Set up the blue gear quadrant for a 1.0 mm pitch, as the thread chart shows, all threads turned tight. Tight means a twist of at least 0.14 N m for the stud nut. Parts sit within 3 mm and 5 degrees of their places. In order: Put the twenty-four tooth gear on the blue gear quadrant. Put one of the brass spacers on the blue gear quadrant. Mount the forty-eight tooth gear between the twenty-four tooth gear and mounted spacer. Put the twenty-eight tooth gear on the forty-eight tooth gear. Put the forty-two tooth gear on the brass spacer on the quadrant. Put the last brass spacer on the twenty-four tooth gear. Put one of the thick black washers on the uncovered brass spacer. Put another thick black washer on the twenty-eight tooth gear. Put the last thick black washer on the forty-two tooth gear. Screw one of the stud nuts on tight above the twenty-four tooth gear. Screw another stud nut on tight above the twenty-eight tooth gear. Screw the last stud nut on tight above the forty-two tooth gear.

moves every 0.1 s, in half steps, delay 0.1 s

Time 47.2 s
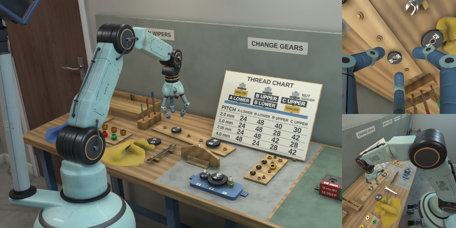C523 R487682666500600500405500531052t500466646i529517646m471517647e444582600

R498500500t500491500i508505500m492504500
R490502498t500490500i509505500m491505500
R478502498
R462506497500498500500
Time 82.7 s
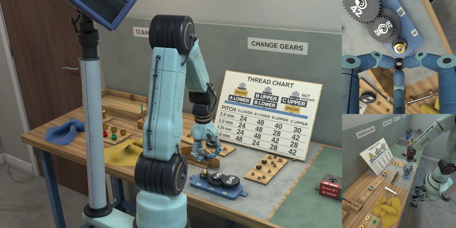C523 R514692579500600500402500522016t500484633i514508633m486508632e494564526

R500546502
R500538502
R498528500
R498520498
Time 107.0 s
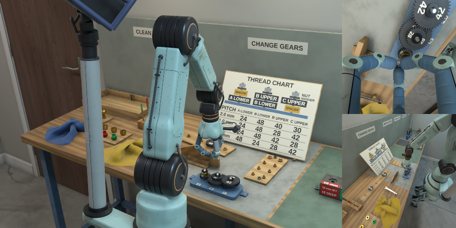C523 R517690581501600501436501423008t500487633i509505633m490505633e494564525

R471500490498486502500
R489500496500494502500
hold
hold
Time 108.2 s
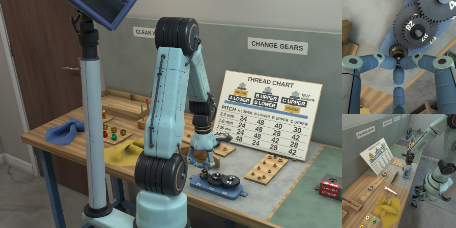C523 R513701579500600500445500417008t500487632i510505633m490505633e497567533

R500506500
hold
hold
R500500500500544500500i495496496m505496496
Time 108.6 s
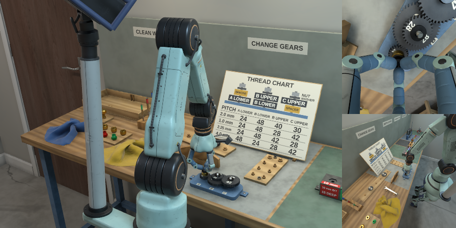C523 R513702579500600500445500417008t500487632i510505633m490505633e497567533

R500500502500590500500t500505497
R500500502500608500500
R500500502500610500500
R502500502500608500500
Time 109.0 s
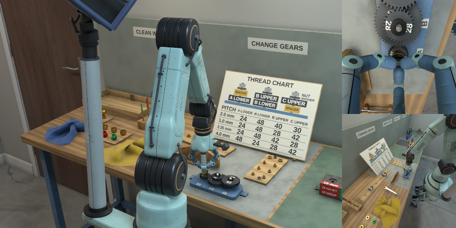C523 R513702580500600500403500476008t500487632i510505633m490505633e497567533

R502500502500608500500
R502500502500610498500
R502500502500610498500
R502500502500608500500
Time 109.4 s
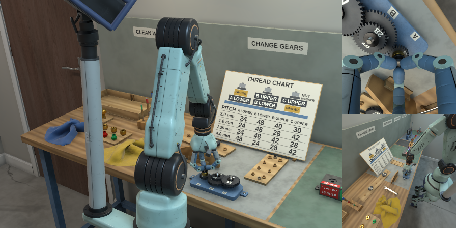C523 R513702580500600500416500555008t500487632i510505633m490505633e497567533

R502502502500608500500
R502502502500610500500
R502500500500610500500
R504500501500608500500
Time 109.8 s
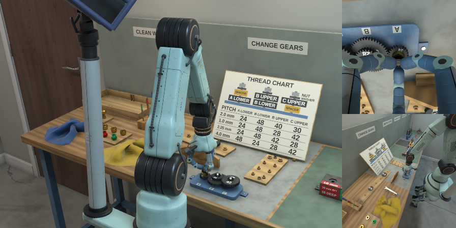C523 R513702580500600500484500599008t500487632i510505633m490505633e497567534

R504502501500608500500
R502502500500608500500
R502502500500608500500
R502502498500608500500
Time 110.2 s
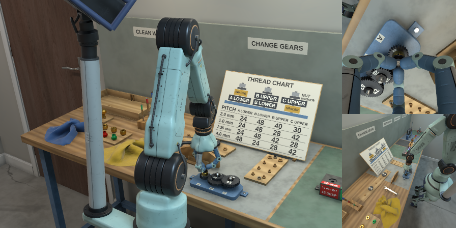C523 R514702580500600500561500579008t500487632i510505633m490505633e497567534

R502502498500608500500
R502502498500610500500
R502502498500608500500
R502502498500608500500
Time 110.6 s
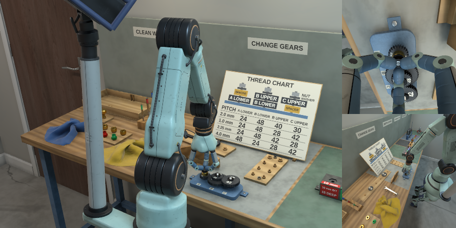C523 R514702580500600500600500509008t500487632i510505633m490505633e497567534

R500502498500608500500
R500502498500610500500
R500502500498608500500
R500502500498610500500
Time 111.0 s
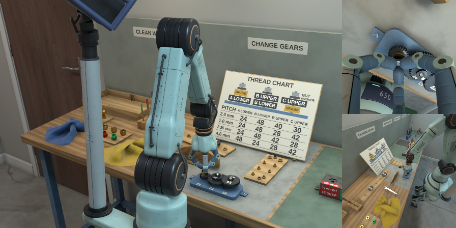C523 R514702579499600500574500433008t500487632i510505633m490505633e497567534

R500502500500608498500
R500502500500610498500
R500502500500600500500t500504497i496497497m504497497
R500500500500562500500t500501499i499499499m501499499
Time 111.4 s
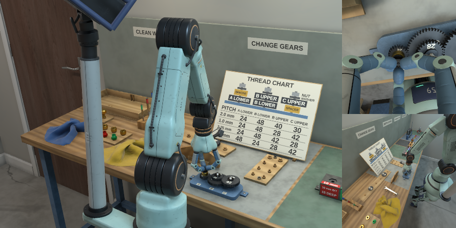C523 R514702579500600500505500400008t500487632i510505633m490505633e497567533

Rt500499500i501501500m499501500
Rt500497500i503502500m497502500
R500502500500494500500t500495500i505503500m495503500
R500502500500456500500t500496500i505503500
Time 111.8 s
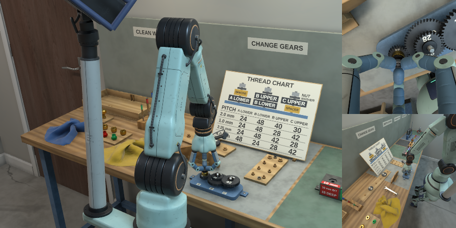C523 R514702579500600500496500400013t500484632i512507633m488507633e497567533

R500500502500416500500t500498500m497502500
R500500502500396500500
R500500500500394500500
R502500498500394500500
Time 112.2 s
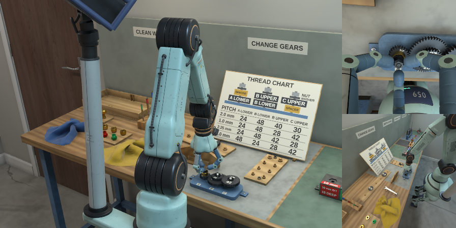C523 R514702580500600500562500422019t500482632i515508633m485508633e497567534

R502500500500394500500
R500500500500392502500
R500500500500394502500
R502500500500396500500
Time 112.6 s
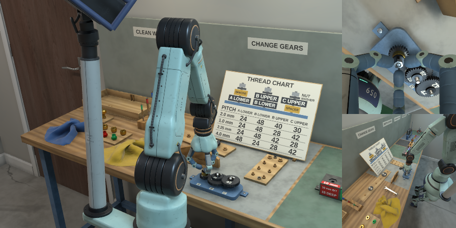C523 R514702580500600500600500491019t500482632i515509633m485508633e497567534

R502500500500394500500
R500502502500392500500
R500502502500394500500
R500500500500394500500
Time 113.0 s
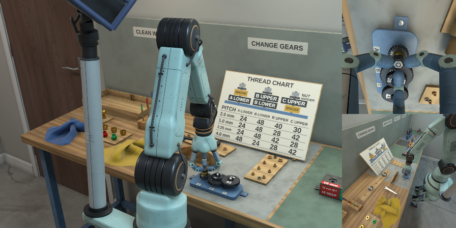C523 R514703580500600500576500565019t500482632i515509633m485508633e497568534

R500500500500394500500
R500500500500392500500
R500500502500394500500
R500500502500394502500
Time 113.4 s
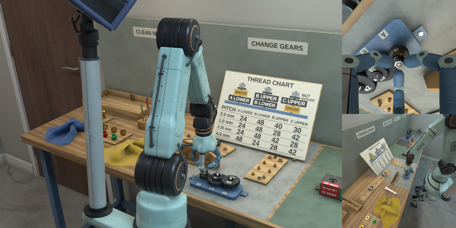C523 R514703580500600500505500600019t500482632i515509633m485508633e497568534

R498500500500394500500
R498500500500394500500
R498500500500392500500
R500502500500392500500
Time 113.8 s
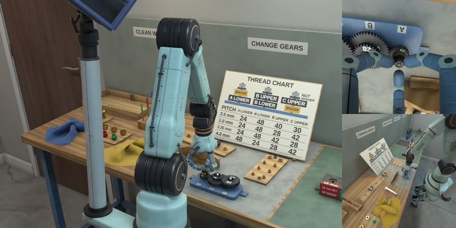C523 R514703580500600500431500573019t500482632i515509633m485508633e497568534

R500500500500394500500
R500500500500394500500
R498500500500396500500
R498500498500396500500
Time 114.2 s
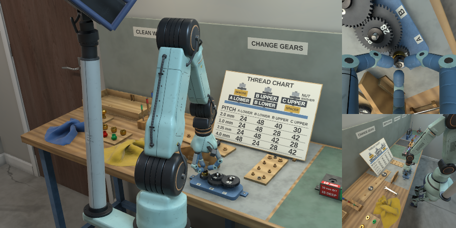C523 R513703580500600500400500501019t500482632i515509633m485508633e497568534

R500500498500400500500
R500500500500438500500
R500500500500480500500
hold
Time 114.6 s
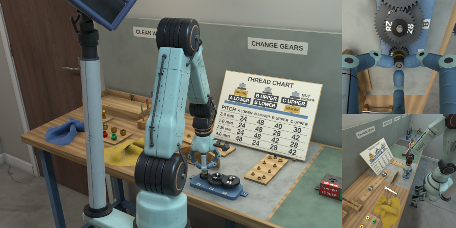C523 R513703580500600500411500455019t500482632i515509633m485508633e497568534

R500500500500500500500
Rt500505500i495498500m505498500
hold
Rt500505500i495498500m505498500
Rt500504500i495497500m505497500
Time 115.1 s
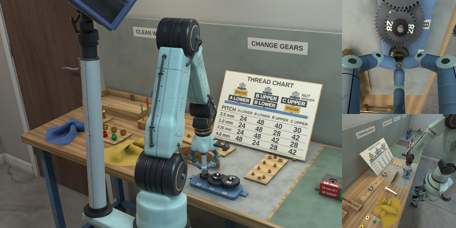C523 R513703580500600500411500455011t500487632i511507633m489507633e497568534

Rt500499500i500499500m504497500
R500502500t500501499i497498498m502498498
Rt500503497i495497495m504497495
Ri495497496m504498496
R502500500500508500500t500503498
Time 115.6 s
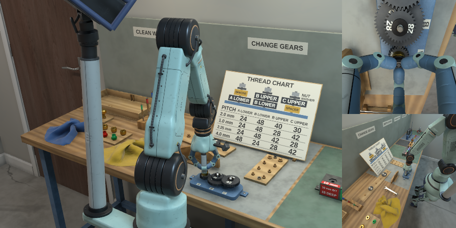C523 R513703580500600500411500455008t500487632i510506632m490506632e497568534

R502500500500546500500
R502502500500586500500t500502499
R502502502500604500500
R502502502500606500500
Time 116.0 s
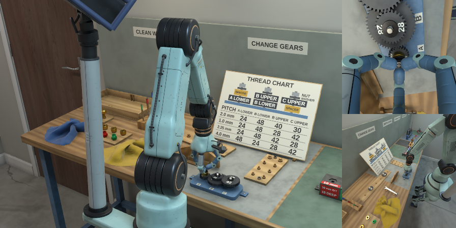C523 R513703580500600500400500497008t500488631i510506632m490506632e497568534

R502502500500606500500
R502502500500606500500i495497497m505497497
R502502500500608500500t500503499i494497496m505496496
R502502500500606500500t500504498m506496495
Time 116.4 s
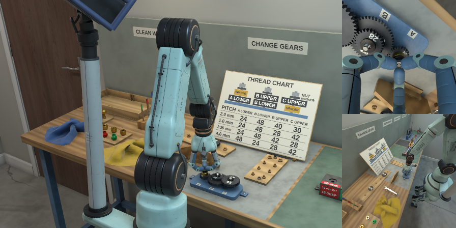C523 R513703580500600500429500570008t500488632i510506632m490506632e497568534

R502502500500606500500i493496495m507496495
R502502500500606500500i492495494m507495494
R502500500500606500500t500505497m508495494
R502500500500606500500i491495494
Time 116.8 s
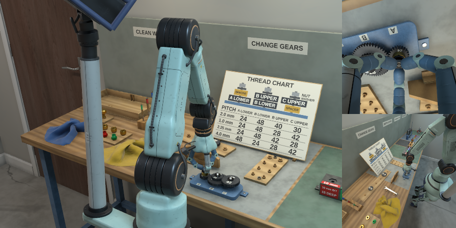C523 R514703580500600500501500600008t500488632i510506632m490506632e497568534

R502502500500606500500
R502502500500606500500
R502502498500606500500
R502502498500606500500
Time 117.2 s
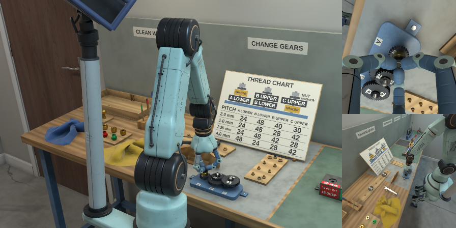C523 R514703580500600500573500569008t500488632i510506632m490506632e497568534

R502502498500606500500
R502502498500608500500
R502500498500606500500
R500500498500606500500
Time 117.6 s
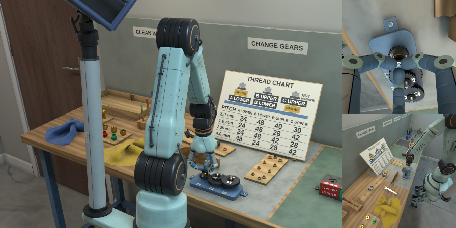C523 R514703580500600500600500495008t500487632i510506632m490505632e497568534

R500502498500606500500
R500502500500606500500
R500502500500608500500
R500502500500606500500
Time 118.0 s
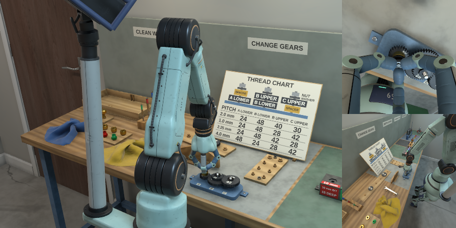C523 R514703579500600500566500425008t500487632i510506632m490505632e497568534

R500502500498606500500
R500502500498600500500t500504498i494497496m506497496
R500502500500562500500t500502499i498499499m502499499
R500502500500522500500t500499500i501500500m499500500
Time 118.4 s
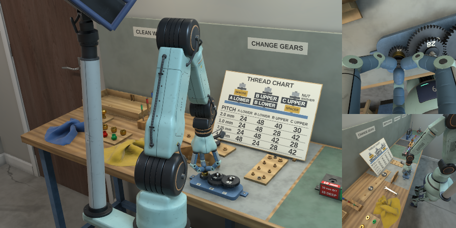C523 R513703579500600500499500400008t500487632i510506632m490505632e497568534

Rt500496500i503502500m497502500
R500502500500492500500t500495500i504502500m496502500
R500500500500456500500
R502500500500416500500t500499500i503502500m497502500
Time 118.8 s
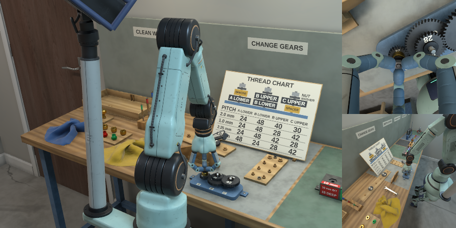C523 R513703579500600500501500400015t500483632i513507632m487507632e497568534

R502500500500396500500
R500500500500394500500
R500500500500394500500t500500501
R502500500500394500500m500500501
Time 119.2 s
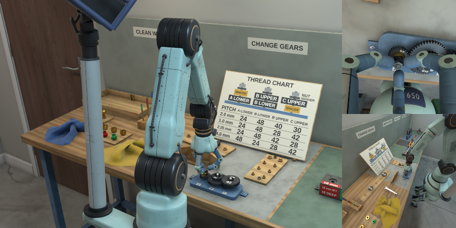C523 R514703579500600500570500428018t500483632i515509632m485508632e497568534

R502500500500392502500
R500500500500394502500
R500500500502394500500
R500500500502392500500
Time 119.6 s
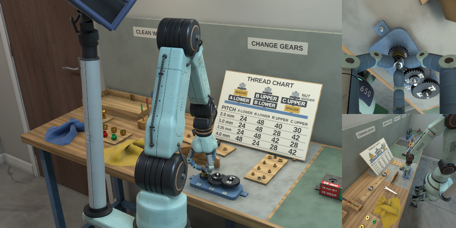C523 R514703580500600500600500500019t500483633i515509632m485508633e497568534

R500500500500392500500
R500500502498396500500
R500500502500396500500
R500500500500394502500
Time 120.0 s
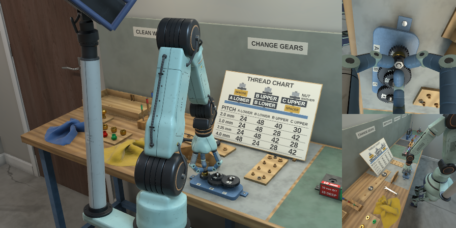C523 R514703580500600500569500572019t500483633i515509632m485508633e497568534

R500500500500392500500
R500500500500394500500
R500500500500396500500
R500500502500394500500
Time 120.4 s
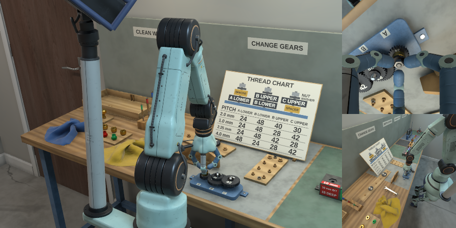C523 R514703580500600500496500600019t500483633i515509632m485508633e498568534

R500500500500392500500
R498500500500394500500
R498500500500394500500
R500500500500394500500
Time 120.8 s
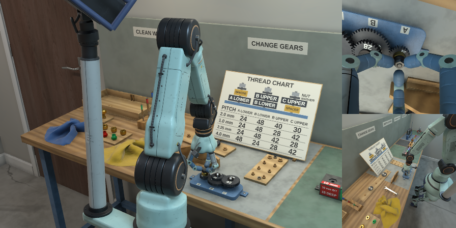C523 R514703580500600500425500566019t500483633i515509632m485508633e497568534

R500500500500394500500
R500500500500392500500
R498500500500394500500
R498500500500400500500
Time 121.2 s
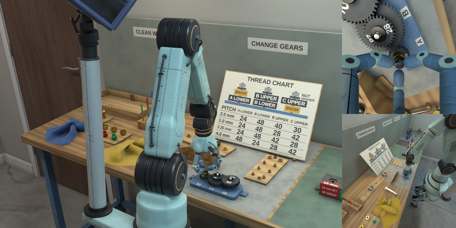C523 R514703580500600500400500491019t500483633i515509632m485508633e497568534

R500500500500438500500
hold
hold
hold
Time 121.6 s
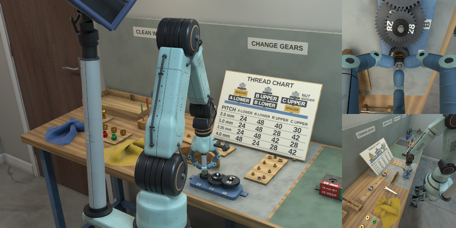C523 R513703580500600500411500455019t500483633i515509632m485508633e497568534

R500498498500500500500t500505500i496498501m505497500
hold
Rt500505500i496498500m505497500
R500500500500508500500t500505500i495497500m505497500
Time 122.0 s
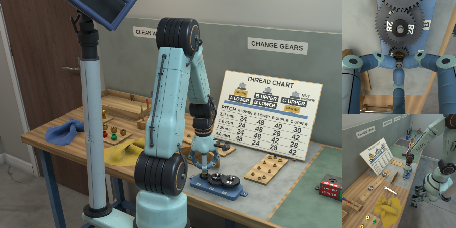C523 R513703580500600500411500455010t500487633i512507633m489506633e497568534

R500500500500546500500t500500499i495497499m501500499
R500502500500586500500t500501499i499499499m502499498
R500502500500604500500t500503497i496498496m505497496
R502502502500608500500t500504498i495498496m506496496
